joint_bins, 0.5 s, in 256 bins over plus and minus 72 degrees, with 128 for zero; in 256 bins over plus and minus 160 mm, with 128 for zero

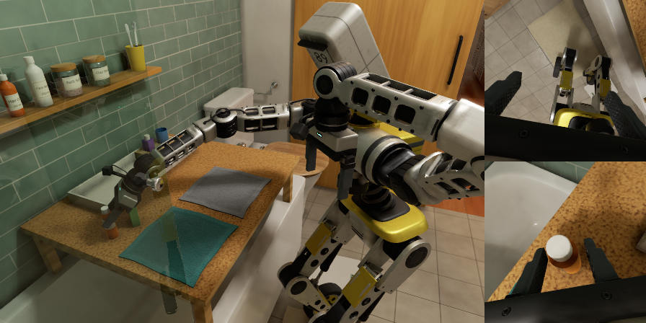R joints 91 19 -111 43 -100 37 37, 754 -221 73, 71 -1 -71, -1 -100 0, 50. L joints 154 49 -107 121 -39 98 -111, 260 175 315, 0 0 -100, 0 -100 0, 110. Torso joints 309. Base. Camera 614 664 689, -29 -83 -49, -94 35 -4

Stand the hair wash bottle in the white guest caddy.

128 127 128 127 129 128 127 45 128 128 128 128 128 128 128 255 128 128 128 128
